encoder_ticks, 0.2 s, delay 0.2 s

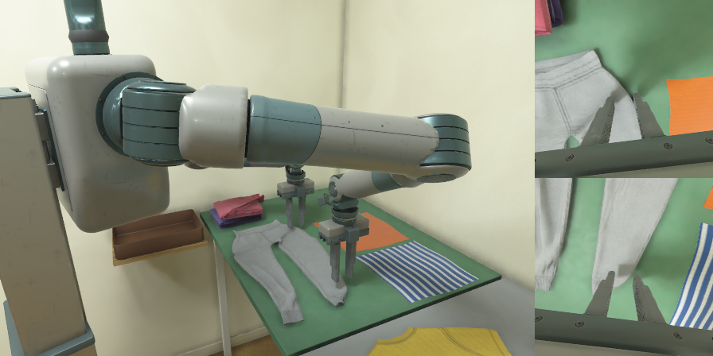R joints 82 35 -117 102 75 -61 -2, 553 -191 829, 0 -1 -100, 96 -26 0, 34. L joints 55 18 -63 65 55 -88 114, 700 153 809, 0 0 -100, 96 -27 0, 36. Torso joints 810. Base. Camera -127 -736 1414, 58 74 -33, 78 -63 -3
2983,2441,716,3212,2904,1349,2030,34,2679,2258,1327,2793,2669,1045,3349,36,810,0,0,2048

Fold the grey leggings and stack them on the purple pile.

2948,2421,715,3171,2885,1370,2024,34,2665,2244,1325,2754,2657,1076,3330,36,810,0,0,2048
